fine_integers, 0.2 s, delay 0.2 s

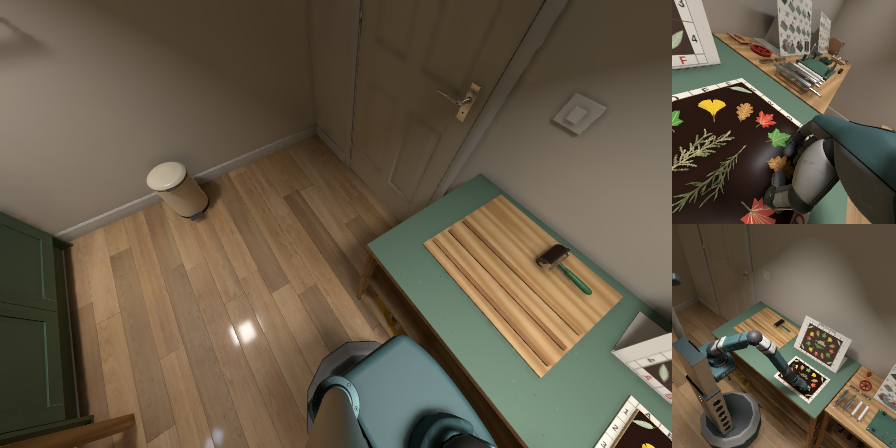R 409 -488 18, 23 13 -96, 21 -97 -9, 15, tips 17 24 106, 18 65 108, 6 43 71. Base. Head 58 60. Camera -25 229 788, 27 42 -87, 85 -53 0
40920,-48795,1816,-29917,-2975,-3731,1495,1667,2437,10616,1755,6522,10761,647,4343,7126,0,0,0,10120,10467

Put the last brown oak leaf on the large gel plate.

41158,-48696,1449,-29911,-2983,-3746,1693,1666,2188,10615,1755,6722,10764,644,4342,7142,-2,0,4,10104,10469
